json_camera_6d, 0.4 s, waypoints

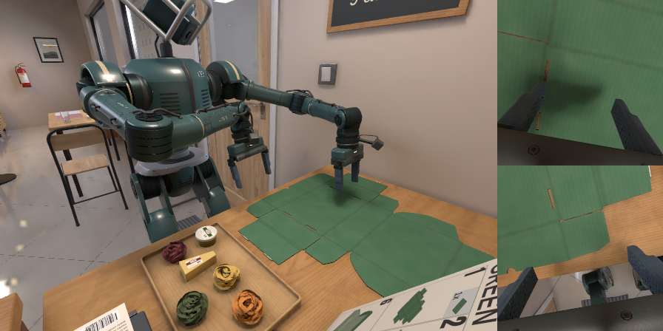R 17 37 747, 25 94 25, -79 34 -51, 110. L 323 56 759, 12 95 29, -79 27 -55, 80. Base. Camera 1235, -2 -92 -40
{"right": {"position": [0.017, 0.037, 0.747], "rotation": [0.562, 0.071, -0.824, -0.790, 0.342, -0.509], "gripper": 0.110}, "left": {"position": [0.323, 0.056, 0.759], "rotation": [0.604, 0.167, -0.780, -0.789, 0.266, -0.554], "gripper": 0.080}, "base": [0.000, 0.000, 0.000]}

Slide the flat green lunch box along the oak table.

{"right": {"position": [0.016, 0.036, 0.748], "rotation": [0.561, 0.068, -0.825, -0.789, 0.344, -0.509], "gripper": 0.110}, "left": {"position": [0.321, 0.054, 0.759], "rotation": [0.603, 0.165, -0.780, -0.789, 0.267, -0.553], "gripper": 0.080}, "base": [0.009, 0.001, 0.017]}
